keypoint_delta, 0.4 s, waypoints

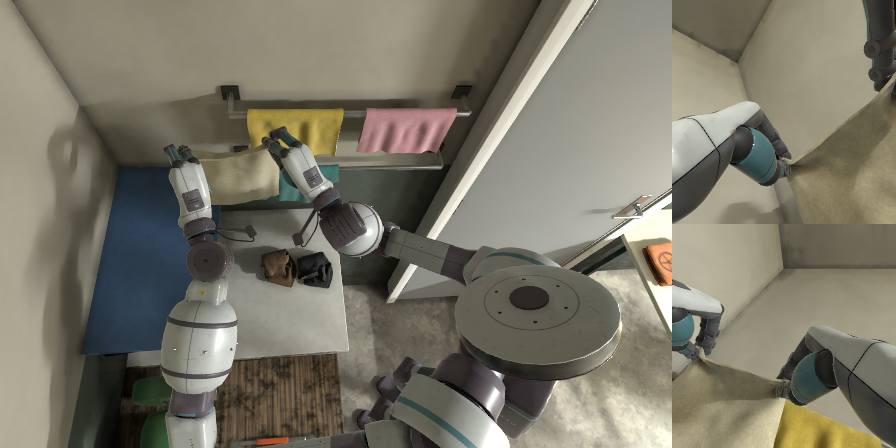R -90 727 606, -61 25 75, -15 -97 20, 0, tips 20 47 154, 27 65 155, 6 62 153. L -280 727 565, -42 26 87, 11 97 -24, 0, tips 16 -44 153, 26 -63 155, 5 -61 155. Base. Camera 2227, 7 87 48, 100 -8 0

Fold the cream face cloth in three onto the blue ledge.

R499500500501506500499497502t506530487i502477490m501494497 L499501500500500501500500501t508472489i502519492m502510495 B500500500
